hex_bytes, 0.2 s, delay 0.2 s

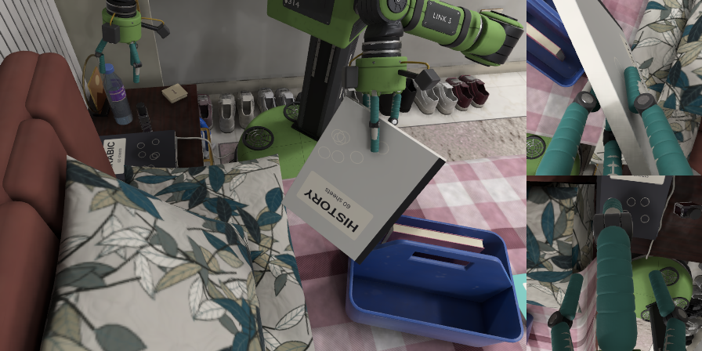R -316 637 794, -15 97 -19, -73 2 68, 85. L 226 512 466, 8 79 -60, -52 -49 -70, 22. Camera 1016, 4 80 60, 100 -5 0

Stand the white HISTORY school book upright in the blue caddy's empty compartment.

8008008008008008002AC800800800800800800FFF
